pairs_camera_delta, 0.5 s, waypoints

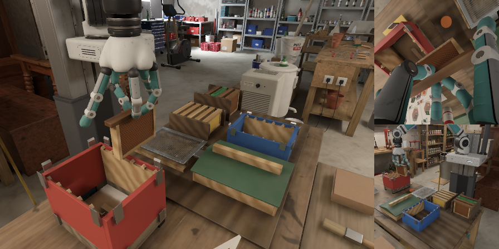R -113 -33 483, 0 88 48, 84 26 -47, 19, tips 0 -18 146, 95 -31 143, 10 14 145, -11 14 145, -97 -32 142. Base. Camera 467, 1 -88 -47

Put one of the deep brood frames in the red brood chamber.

position x=-32 y=+47 z=-80 rotation rx=+0.1 ry=-0.5 rz=+0.9 grip=-15 thumb thumb_x=+0 thumb_y=+10 thumb_z=-5 index index_x=+5 index_y=-1 index_z=-3 middle middle_x=+0 middle_y=-7 middle_z=-3 ring ring_x=+0 ring_y=-7 ring_z=-3 little little_x=-2 little_y=-1 little_z=-2 | base forward=+0 left=+0 turn_left=+0.0
